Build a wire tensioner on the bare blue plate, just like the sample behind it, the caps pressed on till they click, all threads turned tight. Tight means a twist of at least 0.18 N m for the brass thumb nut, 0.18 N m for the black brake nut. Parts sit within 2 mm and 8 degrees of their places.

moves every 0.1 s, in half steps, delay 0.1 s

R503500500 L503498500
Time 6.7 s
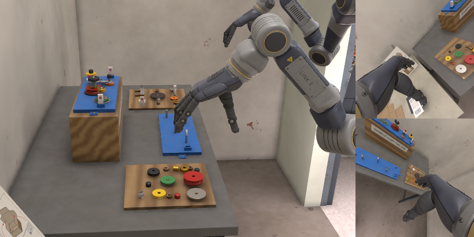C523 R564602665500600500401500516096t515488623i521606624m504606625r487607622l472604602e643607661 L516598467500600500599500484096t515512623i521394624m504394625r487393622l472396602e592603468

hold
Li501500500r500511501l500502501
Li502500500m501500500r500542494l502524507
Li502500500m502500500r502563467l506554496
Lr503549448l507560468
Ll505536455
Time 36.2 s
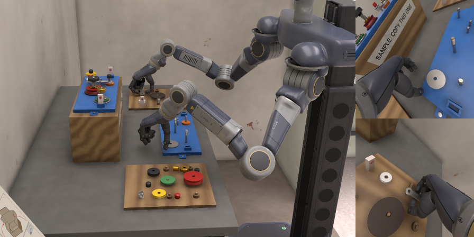C523 R465672713500600500400500493016t518525606i517568608m506544575r490540566l479539560e560655724 L485666583500600500583500444055t515488625i524418626m506419625r490459566l478461560e559656529

L516496513500502500500t500490500i500514500m500512500
L516498513500504500500t500490500i500514500m500512500
L516500513500506500500t500489500i500513500m500511500
L517500514t500489499i500508499m500506499
L516500515500504500500t500495499m500504499
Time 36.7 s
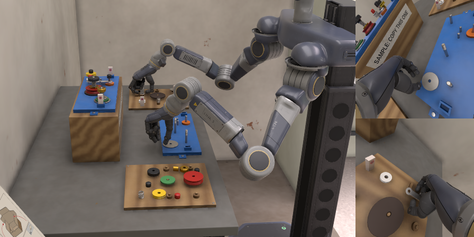C523 R465672713500600500400500493016t518525606i517568608m506544575r490540566l479539560e560655724 L488665586500600500581500441018t515472625i524439626m506439626r490459566l478461560e559656530

L516500515500504500500t500496500m500502500
L517500514500504500500t500498499i499502499m500501499
L516500513500504500500t500499500i500499500m501500500
L516500513500504500500t500498499i500501500m500501500
L517498514500504500500t501493498i500503499m500503499r500500498l501500498
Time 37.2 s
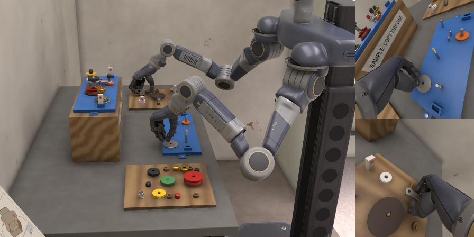C523 R465672713500600500400500493016t518525606i517568608m506544575r490540566l479539560e560655724 L492665590500600500579500439006t515464624i523444625m506443624r490459566l478461560e560658531

L517498514500504500500t500500501i500499500m500500501r500501500l501500500
L516500515500504500500t500499500i499500500m500501500
L516500515500504500500t499504501i500497501m500498501r500500501l500500501
L516500513500504500500t500501500
L515500511502504499500i501499501
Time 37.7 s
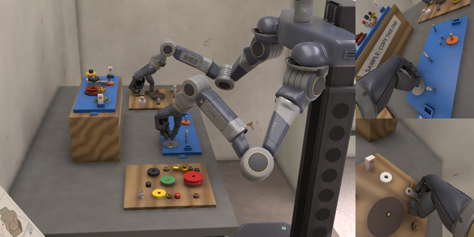C523 R465672713500600500400500493016t518525606i517568608m506544575r490540566l479539560e560655724 L497665595500600499576500435004t515462624i523444625m506444625r490460566l479461559e560659532

L515500511502504499500
L512504508
L509508508
L505512503
L503514500
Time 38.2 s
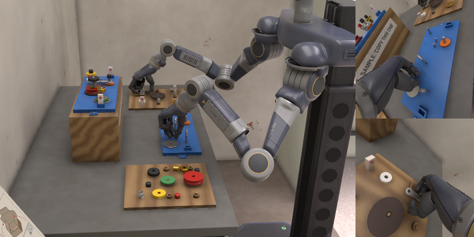C523 R465672713500600500400500493016t518525606i517568608m506544575r490540566l479539560e560655724 L500666598500600500575500433006t515463624i524442626m506443625r490460566l479461560e561660533

hold
L502502499
hold
hold
L502502496504502502500i500500499
L503502495507502502500
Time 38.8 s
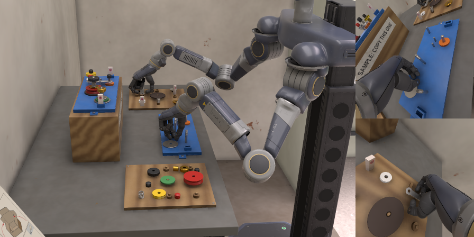C523 R465672713500600500400500493016t518525606i517568608m506544575r490540566l479539560e560655724 L500668598500600501574500433006t515463624i524443626m506443625r490460566l479461560e562661534

L502502493507500502500
L502500493507500502500t500501501
L502500493510500502500i500499501m500501500e517506496
L500502494510500502500t500497499i499501500m500503499r500500499l500500499
L500502487507500502500t499502500i500500501m500499500r500500501l500499500
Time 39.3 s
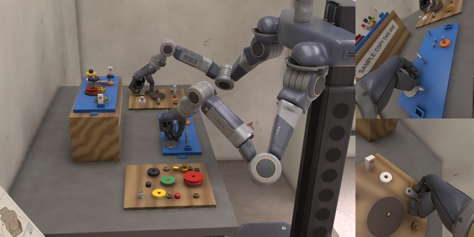C523 R465672713500600500400500493016t518525606i517568608m506544575r490540566l479539560e560655724 L500668597498600509574507433004t516462624i524442625m506443625r490460566l479461560e566663533

L497502481m500499500r500500501l501500500
L493500477t498504501l500500501
L492500475t497504501i500500499
L492502472t497504501
L494502471t497504501
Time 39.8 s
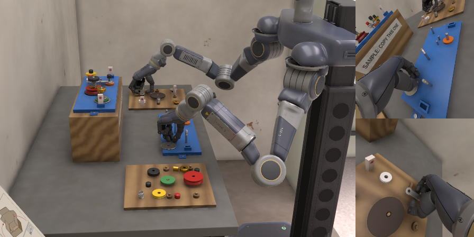C523 R465672713500600500400500493016t518525606i517568608m506544575r490540566l479539560e560655724 L498668592497599511574509433004t516462624i524443625m506443625r490460567l478461560e569664532

L494502471500500500500t497505502
L492502472
L492502472
L492504475t497505501
L497504484t497505501
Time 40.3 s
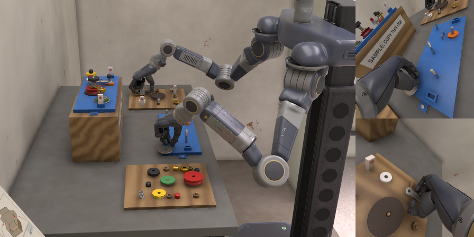C523 R465672713500600500400500493016t518525606i517568608m506544575r490540566l479539560e560655724 L496668585497599511574509433005t516463625i524443625m506443625r490460567l478461560e570664530

hold
hold
hold
L502494499t496515500i500492500m500492500
L502486499t496526499i500484500m500483500
L499482493497500500500t499529498i500477500m500480500
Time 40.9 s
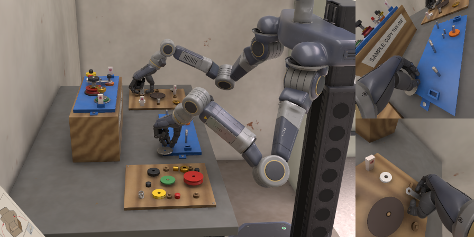C523 R465672713500600500400500493016t518525606i517568608m506544575r490540566l479539560e560655724 L496668584498599511574509433007t515464625i524442625m506442625r490460567l478461560e570663530

L496484485493498498500t502519499i500479500m500479500
L492490481490498498500t503507500
L490492479489498499500i500494500
L492494478490498498500
L493494480493498498500
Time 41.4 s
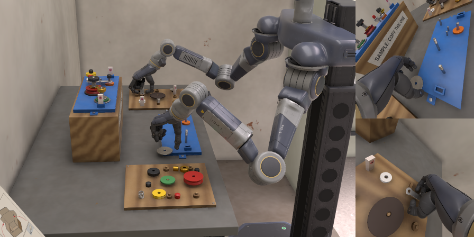C523 R465672713500600500400500493016t518525606i517568608m506544575r490540566l479539560e560655724 L493664580499600504575503434065t515494624i524414625m506414625r490460567l478461560e566659527

L497496490494500500500
L500498497
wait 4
L503500500
hold
hold
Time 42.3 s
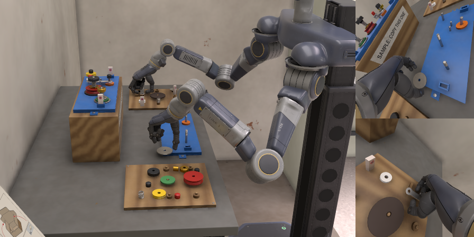C523 R465672713500600500400500493016t518525606i517568608m506544575r490540566l479539560e560655724 L492663578500600500575500434065t515493624i524413625m506414625r490460567l478461560e564657526

L497508497500494500500t500499500i500501500m500501500
L495520494500490500500
L498528494500492500500
L500528497e515510503
L502518499
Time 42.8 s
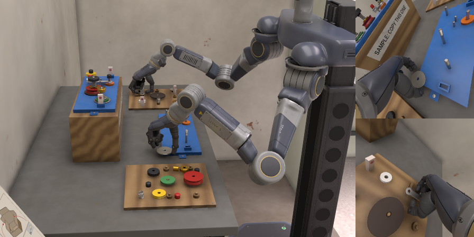C523 R465672713500600500400500493016t518525606i517568608m506544575r490540566l479539560e560655724 L491668577500600500579500438063t515493624i524414625m506414625r490460567l478461560e566659527

hold
hold
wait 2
Lt500495500i500505500m500504500
Lm500505500
Lt500495500i500505500m500505500
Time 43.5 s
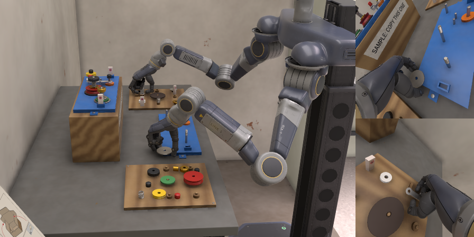C523 R465672713500600500400500493016t518525606i517568608m506544575r490540566l479539560e560655724 L491670577500600500579500438058t515490624i524417625m506417625r490460567l478461560e568660527

Lt500495500i500505500m500505500
Li500505500m500505500
Lt500496500i500505500m500505500
Lt500499500i500501500m500501500
Lt500494500i499502500m500501500r500500499l501500499
Lt501488499i499504500m500504499r500500497l501500497
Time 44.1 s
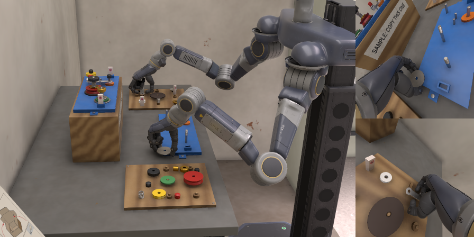C523 R465672713500600500400500493016t518525606i517568608m506544575r490540566l479539560e560655724 L491670577500600500579500438049t515487624i524422625m506423625r490460567l478461560e568659527

Lt501486498i499506499m500505498
L502498499r500500497l501500497
L502488499t501486498i500508499m500507499r500500497l501500497
L504474502r500500497
L513458510r500500497l500500498
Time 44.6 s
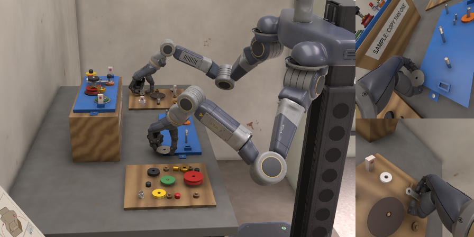C523 R465672713500600500400500493016t518525606i517568608m506544575r490540566l479539560e560655724 L491668577500600500579500438047t515484624i524422625m506423625r490460562l480461555e567659527

L527448519
L547444536500492500500m500507498r500499497l500500498
L564446553500484500500
L568458555500484500500
L561472550500488500500r499499498l500499499e477490507
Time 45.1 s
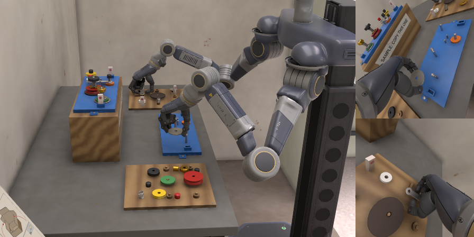C523 R465672713500600500400500493016t518525606i517568608m506544575r490540566l479539560e560655724 L503654586499600500583500444047t515485624i524423625m506423625r490459558l479461553e562655527

L543498535502492499500
L523520517
L510518505r500498499l500499499
hold
hold
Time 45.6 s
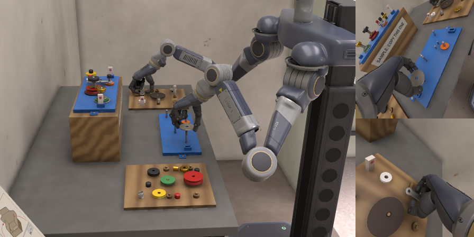C523 R465672713500600500400500493016t518525606i517568608m506544575r490540566l479539560e560655724 L510655593500600500586500449047t515485624i524423625m506423625r490458556l478459551e561657529

hold
L502504499
L500510497497502500500
L502510499
L502508499500500500500
hold
